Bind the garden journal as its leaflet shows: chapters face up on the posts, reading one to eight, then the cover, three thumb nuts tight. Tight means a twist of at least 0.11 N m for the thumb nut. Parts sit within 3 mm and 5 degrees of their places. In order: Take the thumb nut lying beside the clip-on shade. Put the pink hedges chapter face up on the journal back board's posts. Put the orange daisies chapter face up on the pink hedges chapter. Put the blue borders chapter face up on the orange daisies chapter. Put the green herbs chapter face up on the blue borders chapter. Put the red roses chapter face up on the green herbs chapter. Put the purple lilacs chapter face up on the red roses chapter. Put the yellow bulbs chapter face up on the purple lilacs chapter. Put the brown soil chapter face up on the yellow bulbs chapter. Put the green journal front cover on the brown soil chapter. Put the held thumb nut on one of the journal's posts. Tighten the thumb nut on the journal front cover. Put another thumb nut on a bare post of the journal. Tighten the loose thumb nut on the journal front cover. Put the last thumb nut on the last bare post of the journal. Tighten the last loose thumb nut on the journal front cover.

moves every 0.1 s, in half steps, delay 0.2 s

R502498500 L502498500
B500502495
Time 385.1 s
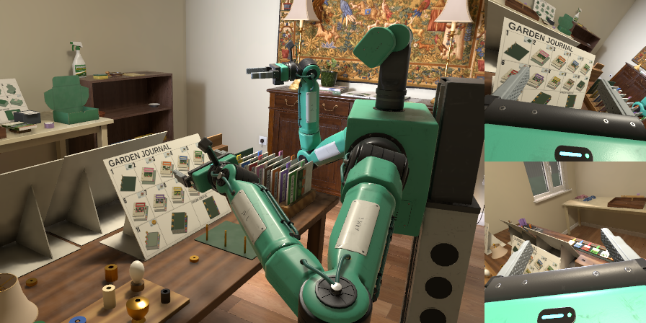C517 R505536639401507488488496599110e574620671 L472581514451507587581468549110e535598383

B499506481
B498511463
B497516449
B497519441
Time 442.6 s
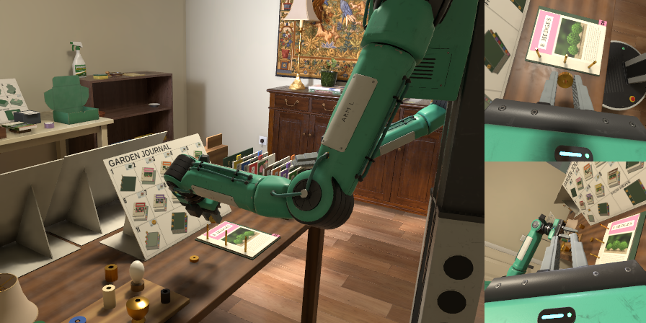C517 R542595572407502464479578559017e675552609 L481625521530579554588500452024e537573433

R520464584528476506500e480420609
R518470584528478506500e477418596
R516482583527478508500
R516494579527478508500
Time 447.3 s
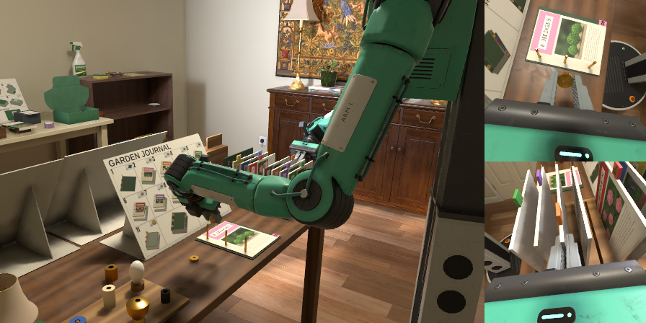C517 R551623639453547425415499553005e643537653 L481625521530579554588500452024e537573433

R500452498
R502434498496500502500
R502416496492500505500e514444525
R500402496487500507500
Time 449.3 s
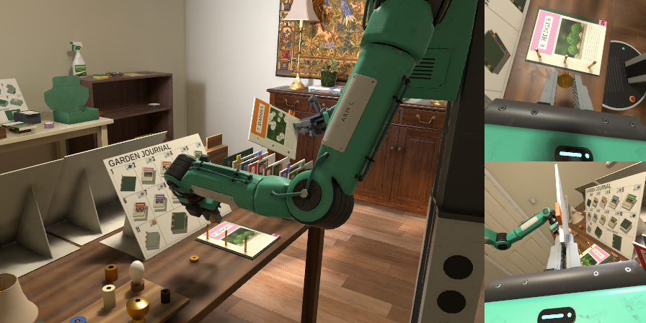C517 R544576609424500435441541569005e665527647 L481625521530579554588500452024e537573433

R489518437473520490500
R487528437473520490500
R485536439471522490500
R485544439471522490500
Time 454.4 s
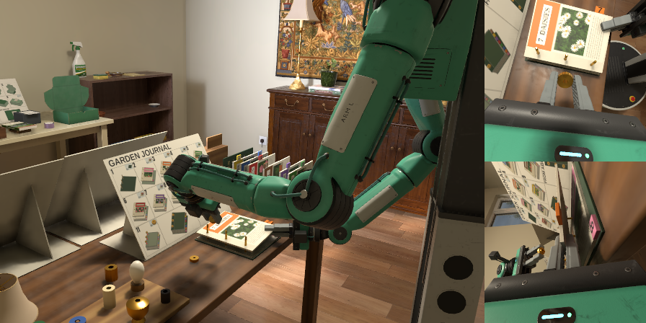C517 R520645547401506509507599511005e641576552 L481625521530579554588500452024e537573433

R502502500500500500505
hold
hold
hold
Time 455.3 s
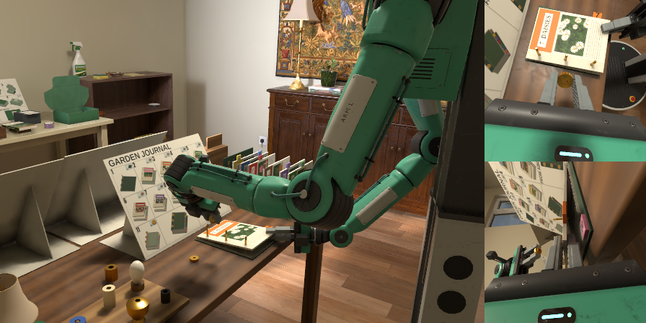C517 R522647547401506509507599511009e640576552 L481625521530579554588500452024e537573433

R541450509512492503500
R533424517518486505500
R529408520522480506500
R526400522524478506500
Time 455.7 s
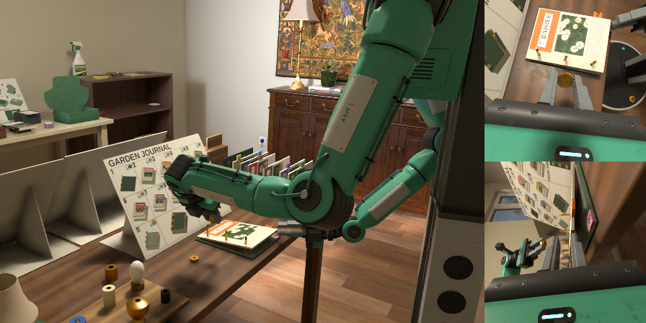C517 R531641547400505506506599516017e651573555 L481625521530579554588500452024e537573433

R524396522523480508500
R524396524525480508500 L502498500
R524402528525478508500e547468594
R517414541525478508500e531470615
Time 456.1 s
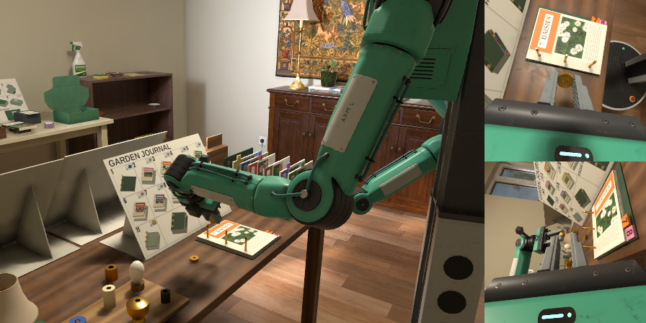C517 R536620552400502492499595533017e667566567 L481625521530579554588500452024e537573433

R509428561526478506500e516472626
R502446578526478506500e500472636
R497458588525478508500
R497460594527478508500
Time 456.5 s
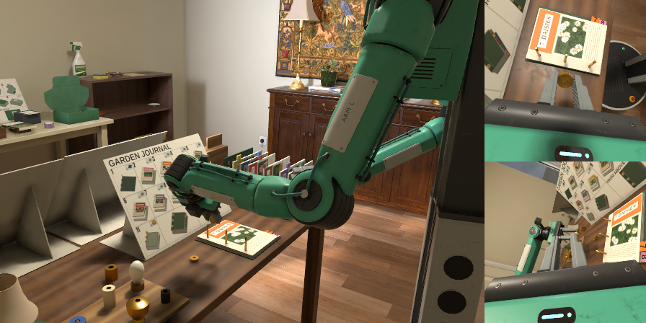C517 R539601561403501476488586550017e674559590 L481625521530579554588500452024e537573433

R497462596527478508500
R497462594527478508500
R497464592528478506500
R495464594528478506500
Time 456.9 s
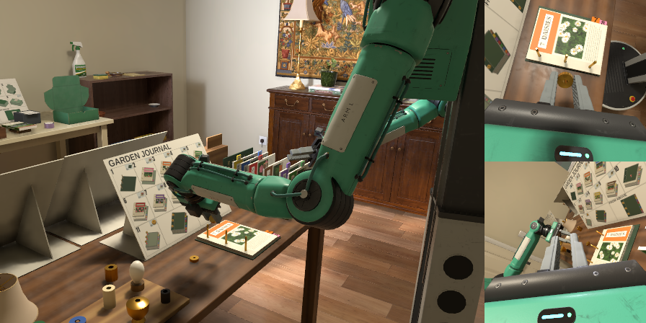C517 R539592581408503460475574563017e671550621 L481625521530579554588500452024e537573433

R495470596526478506500
R493482594528478506500e451430587
R491492594527476508500
R489502595527476508500
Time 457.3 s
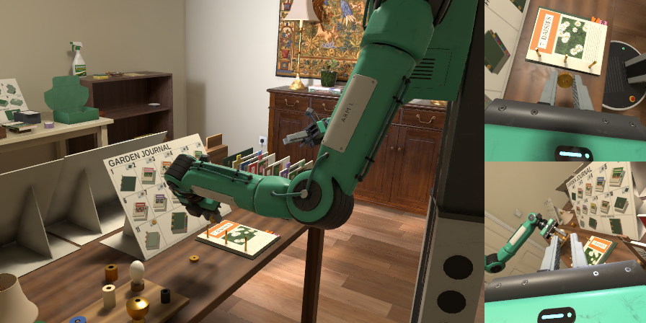C517 R538585602416508446460559571017e663534644 L481625521530579554588500452024e537573433

R487510593528478506500
R487514593528478506500
R489514593528478506500
R489514595530478506500
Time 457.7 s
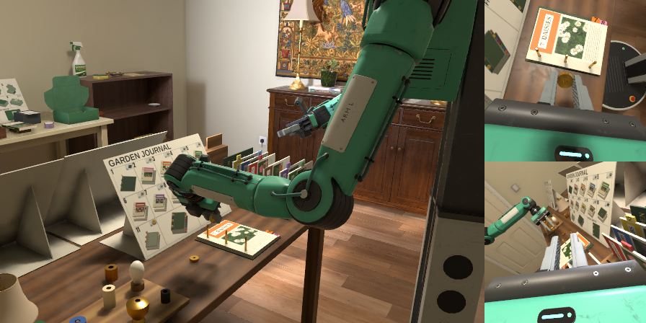C517 R535586623426517435445541573017e652523657 L481625521530579554588500452024e537573433

R489514595530478506500
R489518591528478506500
R489526587528478506500
R492548572526480506500
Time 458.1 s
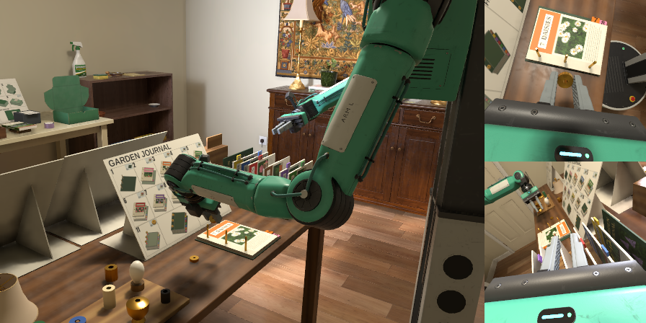C517 R532589645437528428431523569017e642522662 L481625521530579554588500452024e537573433

R498570556524482504500
R501586540522484504500
R504586530518486503500
R503570518514490503500
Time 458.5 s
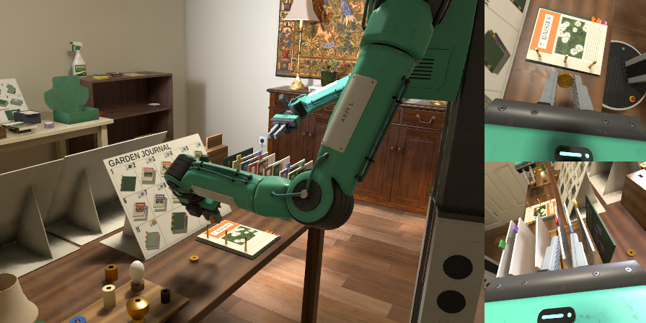C517 R531600662447540425420508560017e629531661 L481625521529579554588500452024e537573433

R503544510510494501500
R502522504506496500500
R502506498
hold
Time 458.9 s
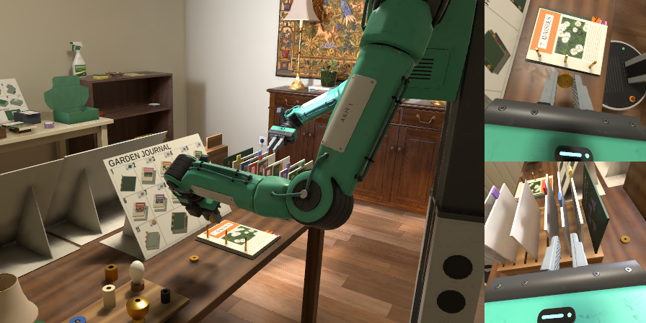C517 R531615667452546425416500554017e618540657 L481625521530579554588500452024e537573433

hold
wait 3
R502496496
hold
hold
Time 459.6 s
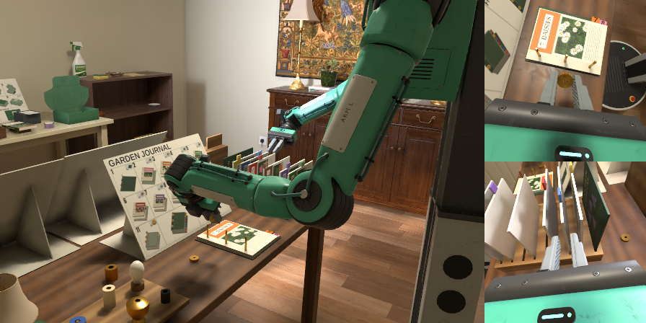C517 R531616667453547425415500553017e617541657 L481625521530579554588500452024e537573432

hold
R497502490
R490508479
R483516467
R477522458
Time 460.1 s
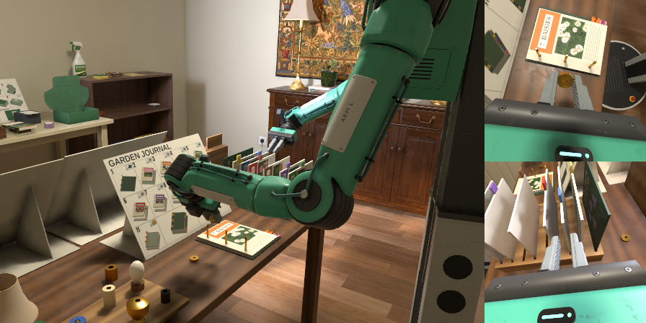C517 R531616667453547425415500553017e617541657 L481625521530579554588500452024e537573433

R475522456
R479518462
R488512475
R495506486
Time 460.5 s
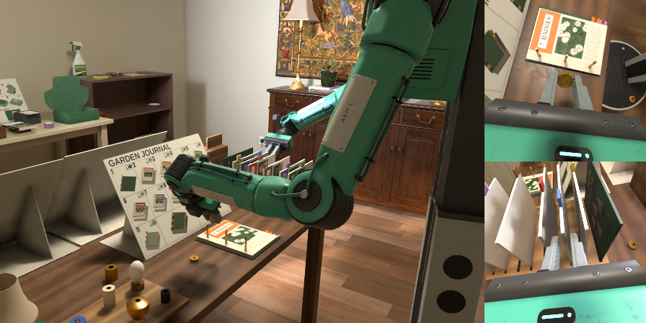C517 R526621659453547425415500553017e616544655 L481625521530579554588500452024e537573433

hold
hold
R502498498500500500483
hold
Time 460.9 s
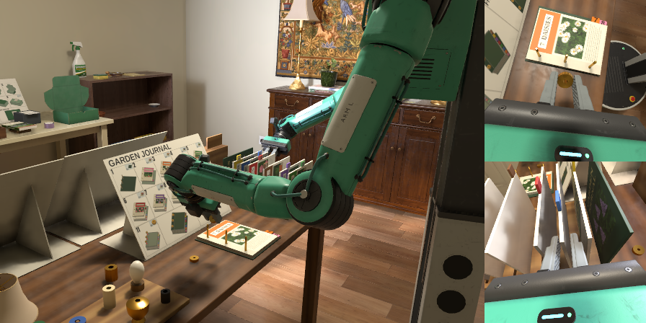C517 R524623656453547425415500553017e615546653 L481625521530579554588500452024e537573433

hold
R502496496
R502494496
R502486496
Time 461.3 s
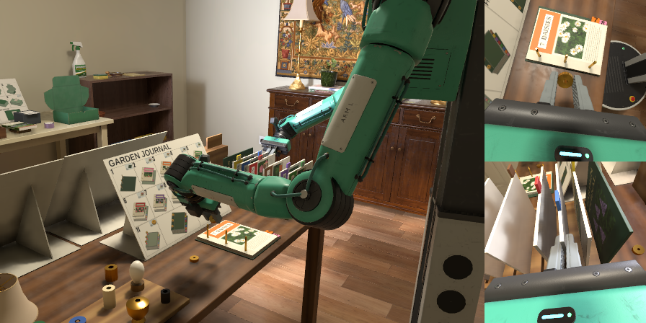C517 R524623656453547425415500553005e615546653 L481625521530579554588500452024e537573433

R502472496
R502452496
R502434496496500502500
R502416498492500505500e522460524
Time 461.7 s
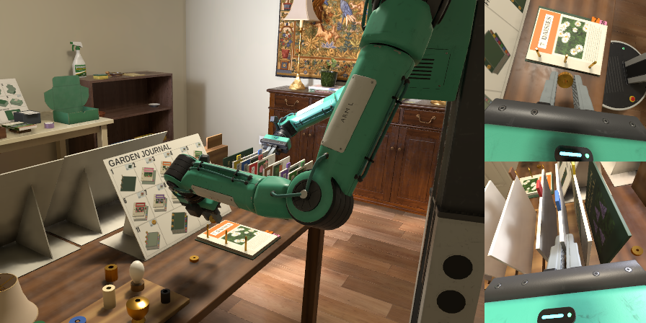C517 R524621656453547426415499553005e617544654 L481625521530579554588500452024e537573433

R500402498487498507500
R500394496483500511500
R500388494481500513500
R503390490479500512500
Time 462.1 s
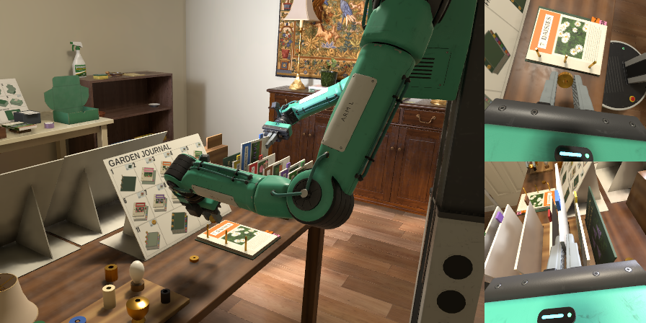C517 R524604656452542423415500553005e623536659 L481624521530579554588500452024e537573433

R503402482477502510500
R509428463476508504500
R516456443474514498500
R522478425472518496500
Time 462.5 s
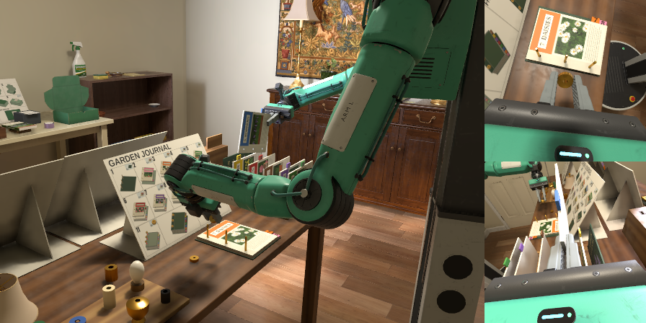C517 R524581654448526419416501554005e630528663 L481625521530579554588500452024e537573433

R525492416471520492500
R527498410471520490500e549498484
R527500412473520490500
R525498414473520490500
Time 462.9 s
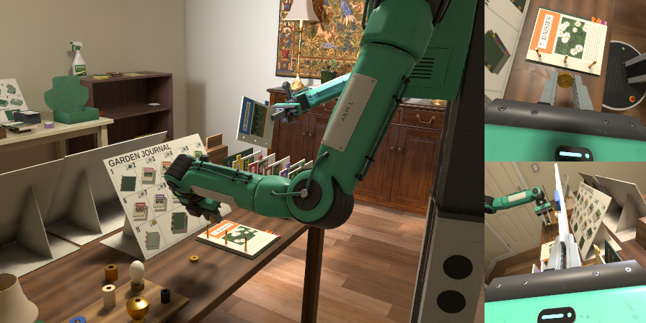C517 R527576642440514422423513562005e641525661 L481625521530579554588500452024e537573433

R527498412471520490500
R527500412471520490500
R527500412471522490500
R525500414473522490500
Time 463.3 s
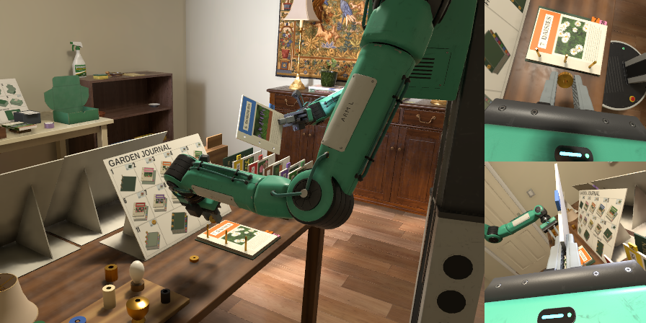C517 R533576620427502432437536569005e653526655 L481625521530579554588500452024e537573433

R523504415473520492500e545542439
R514516421471520492500
R504526428471520490500
R495536431473520490500
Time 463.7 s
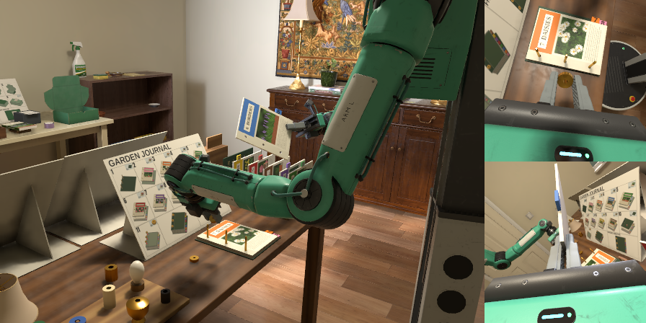C517 R538577602417495445452555568005e664534642 L481625521530579554588500452024e537573433

R491544435473520490500
R489548435471522490500
R489546435473522490500
R491546437473520490500
